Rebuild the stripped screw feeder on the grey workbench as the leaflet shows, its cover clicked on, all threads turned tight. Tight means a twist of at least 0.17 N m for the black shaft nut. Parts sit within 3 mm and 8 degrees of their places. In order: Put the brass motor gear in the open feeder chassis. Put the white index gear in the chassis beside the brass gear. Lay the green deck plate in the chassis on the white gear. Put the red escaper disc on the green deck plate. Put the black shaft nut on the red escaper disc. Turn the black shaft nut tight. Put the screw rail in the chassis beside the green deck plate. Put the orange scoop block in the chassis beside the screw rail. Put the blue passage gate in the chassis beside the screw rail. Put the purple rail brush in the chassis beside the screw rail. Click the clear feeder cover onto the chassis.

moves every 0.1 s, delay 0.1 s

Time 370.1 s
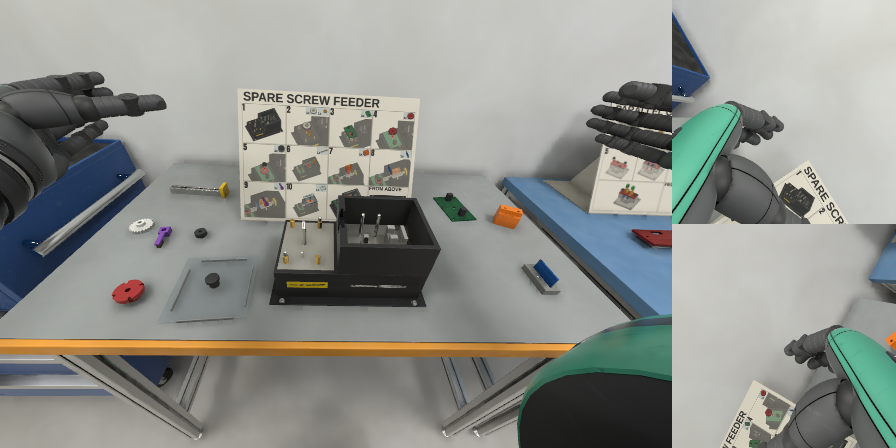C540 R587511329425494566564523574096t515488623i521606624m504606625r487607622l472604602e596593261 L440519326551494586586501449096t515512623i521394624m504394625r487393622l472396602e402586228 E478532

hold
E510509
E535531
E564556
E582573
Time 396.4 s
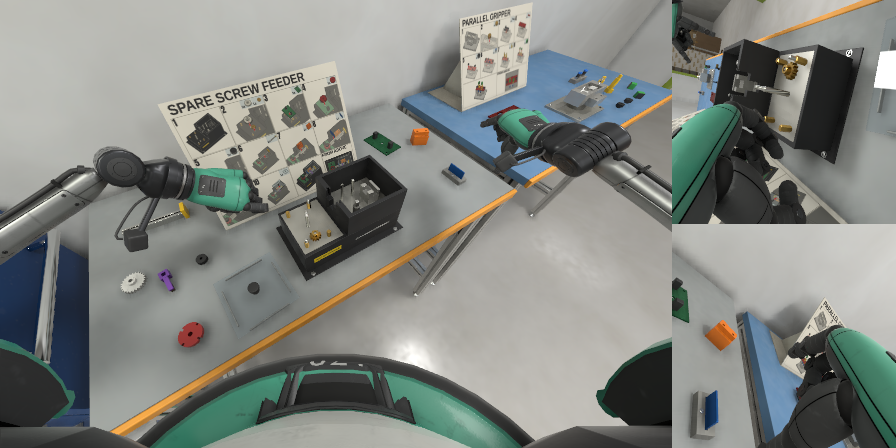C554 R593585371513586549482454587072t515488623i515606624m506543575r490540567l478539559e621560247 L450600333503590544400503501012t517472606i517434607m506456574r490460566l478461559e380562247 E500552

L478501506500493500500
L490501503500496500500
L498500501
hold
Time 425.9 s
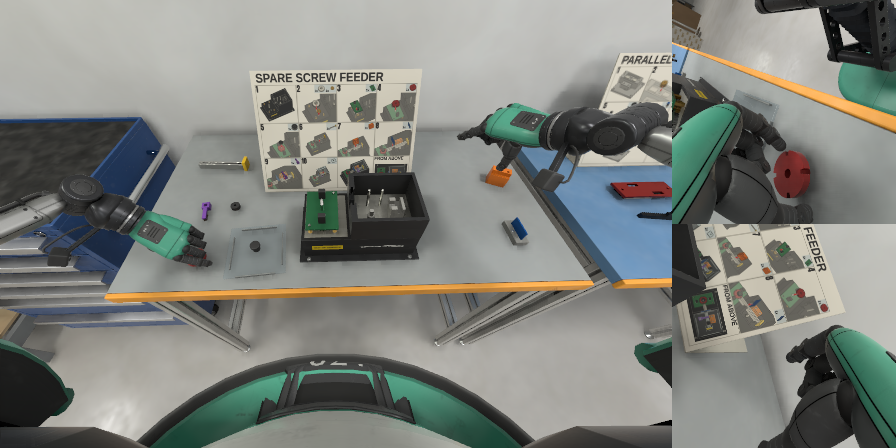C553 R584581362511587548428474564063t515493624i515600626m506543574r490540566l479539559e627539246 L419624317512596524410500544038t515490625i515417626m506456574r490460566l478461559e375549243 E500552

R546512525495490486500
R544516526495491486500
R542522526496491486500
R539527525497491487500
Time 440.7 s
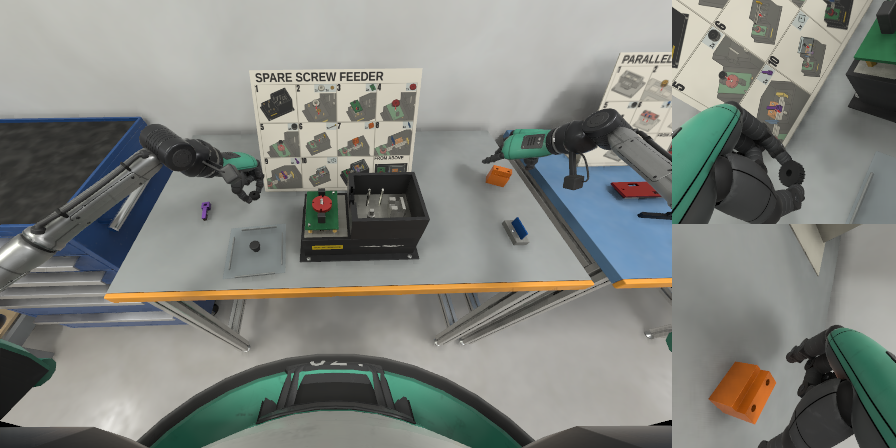C554 R621609384532582547410511542063t515493624i515600626m506543574r490540566l479539559e611555274 L453606350500600500452500413010t515472624i515437625m507456565r490459558l479459553e389568262 E500552

L546475485t501488497i502512496r500499498
L547476485i502513496
L548478485t501487497m500500499r500499499
L548480485
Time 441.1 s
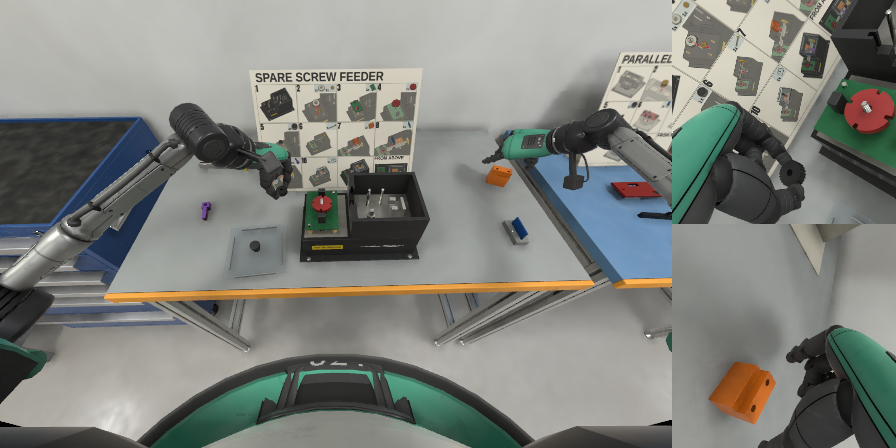C554 R621609384532582547410511542063t515493624i515600626m506543574r490540566l479539559e611555274 L472596344500600500452500413010t515471624i515437625m507455564r490458556l478458551e396571269 E500552

L545484485
L539490487
L528496491
L515502495t500492498i501508498
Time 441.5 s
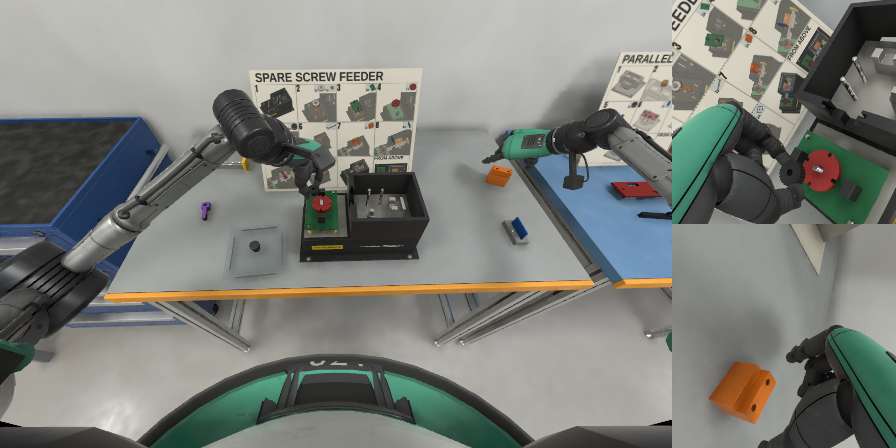C554 R621609384532582547410511542063t515493624i515600626m506543574r490540566l479539559e610555274 L490590338500600500451500413010t515471624i515437625m507455563r490457556l478458551e407574278 E500552

L505504498t500495499i501505499m500500501e501499501
Lr500500501l500501501
Lm500501502r500500502
hold
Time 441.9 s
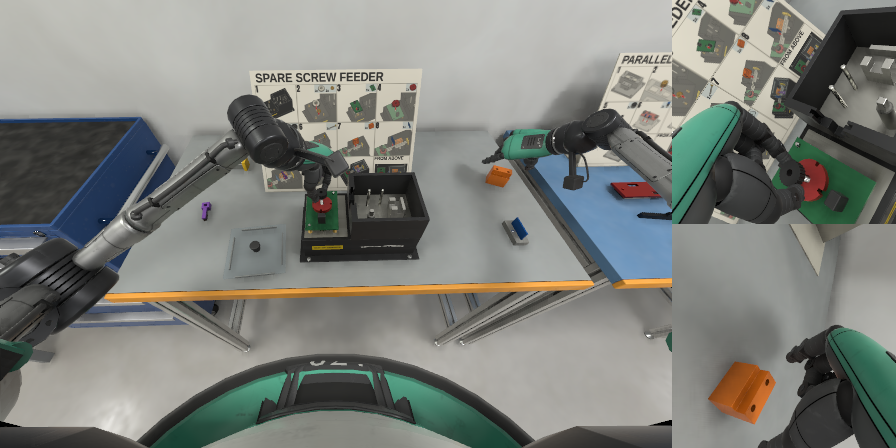C554 R621609384532582547410511542063t515493624i515600626m506543574r490540566l479539559e611555274 L492591337500600500451500413011t515472624i515436626m507455564r490458557l478459552e410574280 E500552

hold
hold
L500499500501500500500
L500500500
L500503500
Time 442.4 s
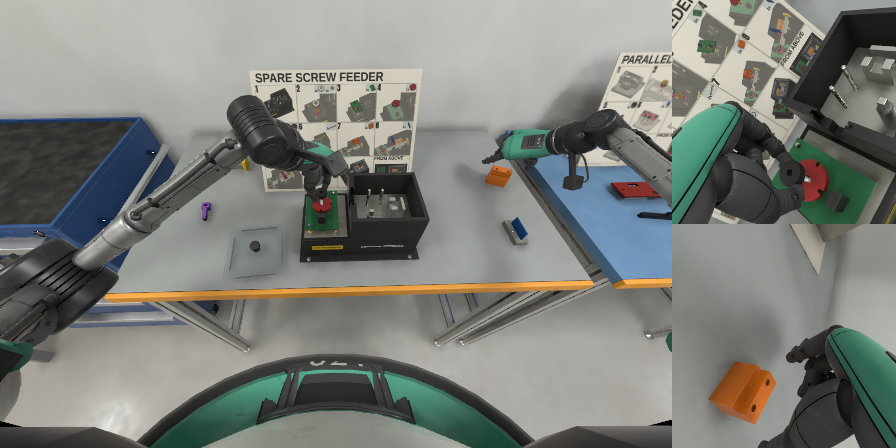C554 R621610384532582547410511542063t515493624i515600626m506543574r490540566l479539559e611555274 L492591337500600501451501413010t515472624i515436626m507456565r490458558l478459552e409574280 E500552

L500505500
L500505500
L499504500
L499504500
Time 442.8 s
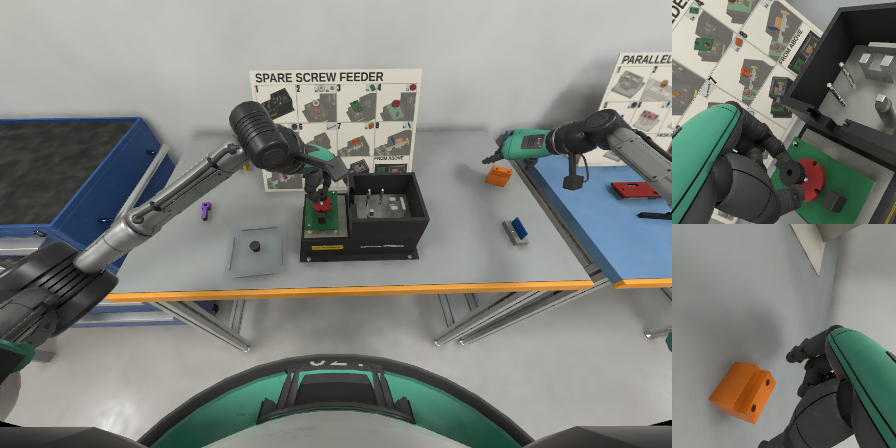C554 R621610384532582547410511542063t515493624i515600626m506543574r490540566l479539559e611555274 L492593338500600501451501413010t515472624i515436626m507456565r490458558l478459552e409575279 E500552

L500504500m499500501l501500501
L500505500
L500504499
L500503499
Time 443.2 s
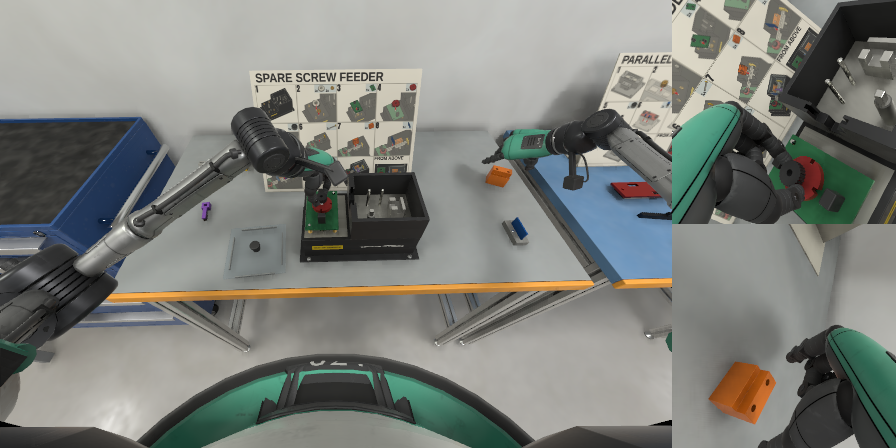C554 R621610384532582547410511542063t515493624i515600626m506543574r490540566l479539559e611555274 L492595338500600501451501413010t515472624i515436626m506456565r490457558l479459553e409575278 E500552

hold
L500501500
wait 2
Lt501492498i501508498r500500501
Lt500501500i500499500m500500502r500500502l500500501
Lt500505500i500495500m500500503l500500502
Lm500500503r500501502l500501502
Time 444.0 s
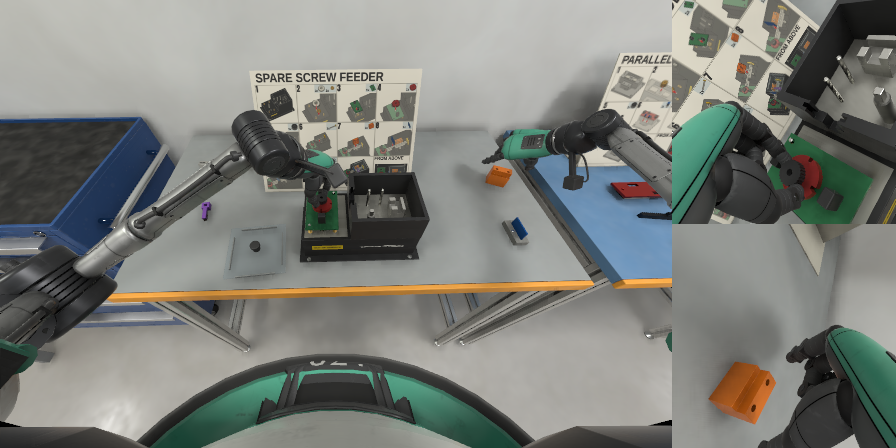C554 R621610384532582547410511542063t515493624i515600626m506543574r490540566l479539559e611555274 L492596338500600501451501413010t515472624i515436626m506456566r490458559l479459553e409575278 E500552

Lt501503500i499497500m500500503r500501502l501501502
Lr500501502l501500502
Lt502500500m500500502r500500502
Lt501498500i500503500
Lt501492499i501508499m500500502r500500501l500500501
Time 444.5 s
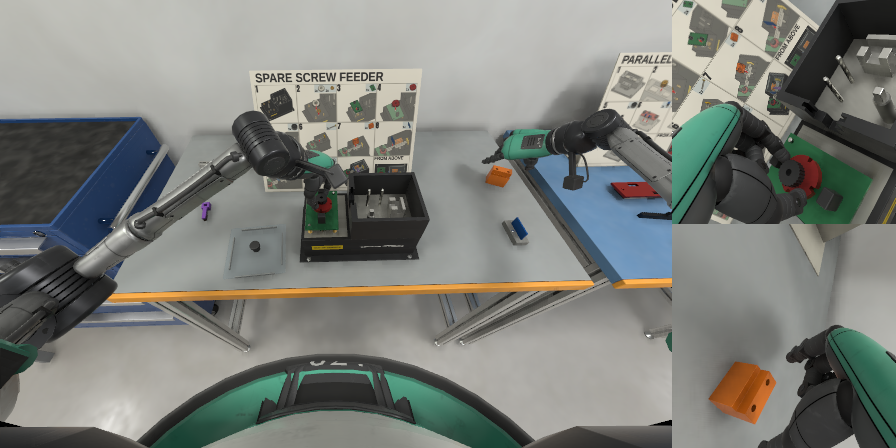C554 R621610384532582547410511542063t515493624i515600626m506543574r490540566l479539559e611555274 L492596338500600501451501413017t516476624i515432626m506456570r490459562l479460556e409576278 E500552

Lt500488498i501513498r500500501
Lt498488498i502512498
Lt497490498l500500501
Lt497490498i503510497r500500501
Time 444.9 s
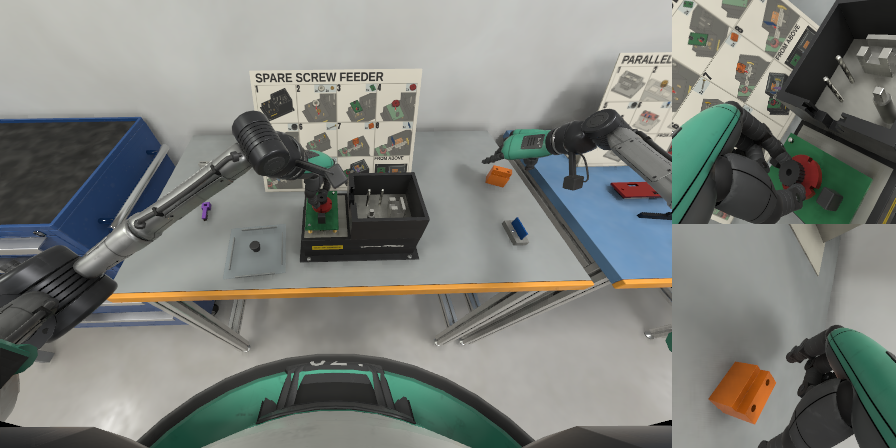C554 R621610384532582547410511542063t515493624i515600626m506543574r490540566l479539559e611555274 L492596338500600501451501413010t516472624i515437626m506456571r490458564l479460557e409576278 E500552

Lt496489498i503511497
Lt496488498i504511497
Lt496487498i504512497m500500501
Lt497486498i504512497
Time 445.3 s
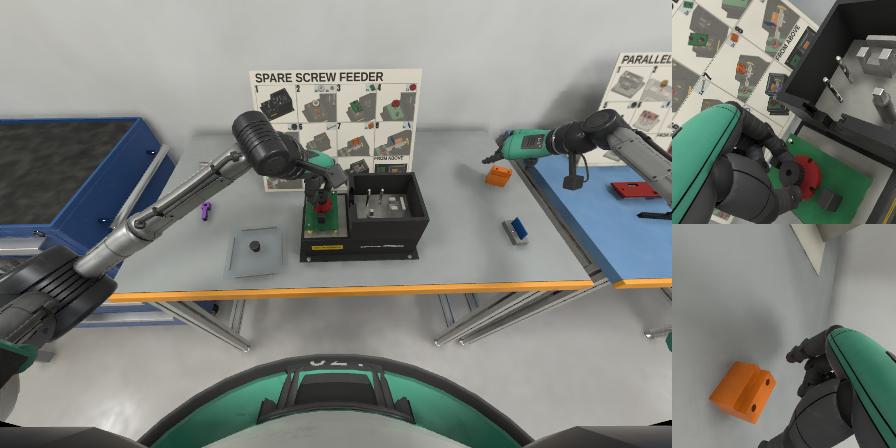C554 R621610384532582547410511542063t515493624i515600626m506543574r490540566l479539559e610555274 L492596338500600501451501413009t511471625i519437626m506456572r490458564l478460558e409576278 E500552

Lt498486498i503513497
hold
Lt496498500i504503500
Lt495500500i504501500
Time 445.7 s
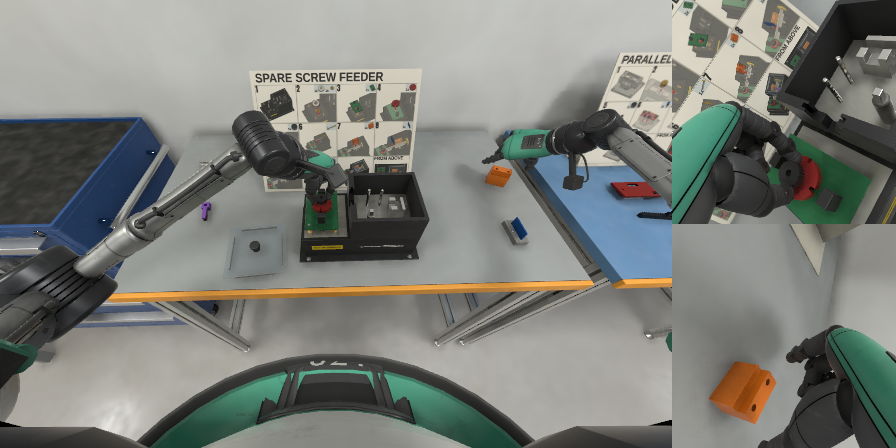C554 R621610384532582547410511542063t515493624i515600626m506543574r490540566l479539559e610555274 L492596338500600501451501413002t504465625i527441626m506456573r490458564l479460558e409576278 E500552

Lt494502500i505499500
Lt497504500i501497499
Lt504507499i495494499
Lt512508500i489492500
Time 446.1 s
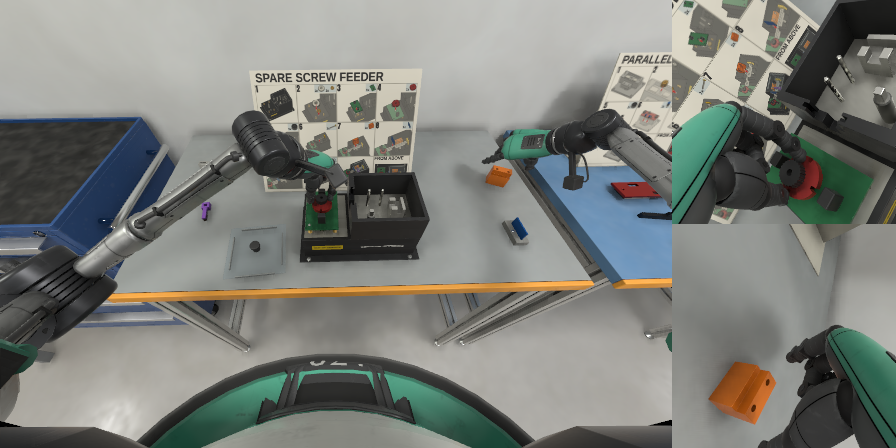C554 R621610384532582547410511542063t515493624i515600626m506543574r490540566l479539559e611555274 L492596338500600501451501413004t498467625i531440626m506456573r490458564l479460558e409576278 E500552

Lt516507500i485493500
Lt513503500i489498500
Lt507496499i495504499
Lt503490498i500511498
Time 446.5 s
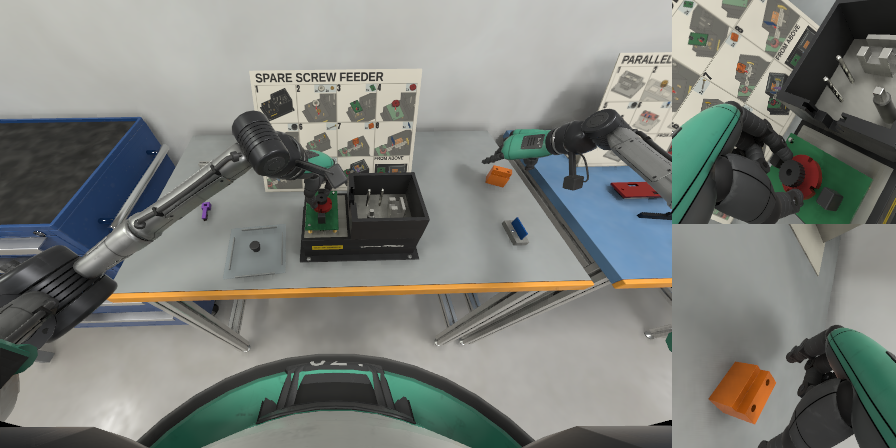C554 R621610384532582547410511542063t515493624i515600626m506543574r490540566l479539559e611555274 L492596338500600501451501413016t514475625i516432626m506456573r490458564l479460558e409576278 E500552

Lt501488498i502513498
Lt498490498
Lt497490498i502510498
Lt496490498i502510497
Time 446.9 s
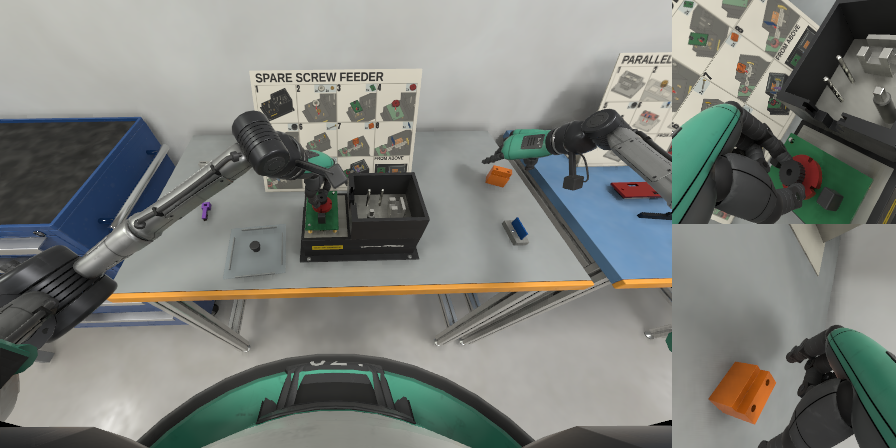C554 R621610384532582547410511542063t515493624i515600626m506543574r490540566l479539559e611555274 L492596338500600501451501413009t516471624i516437626m506456573r490458564l479460558e409576278 E500552

Lt496489498i504511497
Lt496488498i505511497
Lt496487498i505512497
Lt497487498i503513497
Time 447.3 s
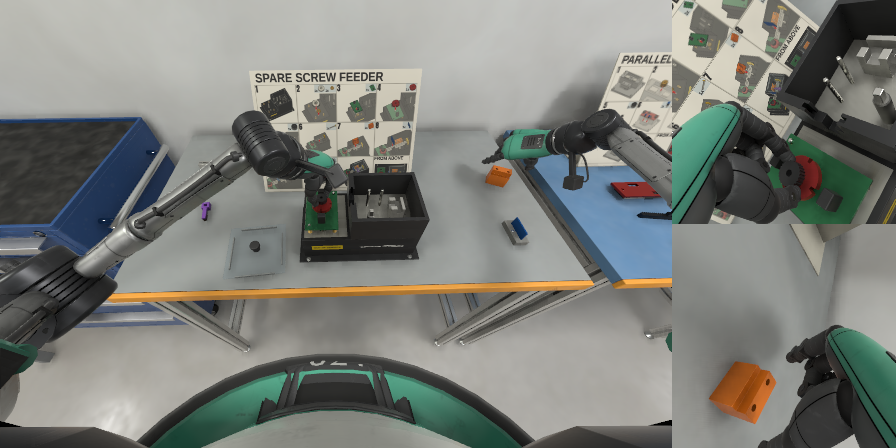C554 R621610384532582547410511542063t515493624i515600626m506543574r490540566l479539559e610555274 L492596338500600501451501413008t510470625i521438626m506456573r490458564l479460558e409576278 E500552

Lt498487498
Lt500488498i499513496
Lt496499500i503502500
Lt494502500i504499500
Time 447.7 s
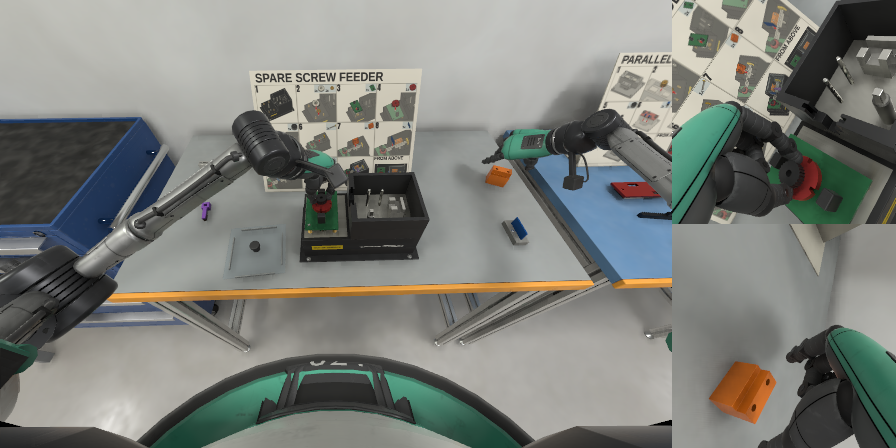C554 R621610384532582547410511542063t515493624i515600626m506543574r490540566l479539559e610555274 L492596338500600501451501413001t504465625i527441626m506456573r490458564l479460558e409576278 E500552

Lt495503500i503497500
Lt501506500i499495499
Lt509508500i492492500
Lt515508500i486493500
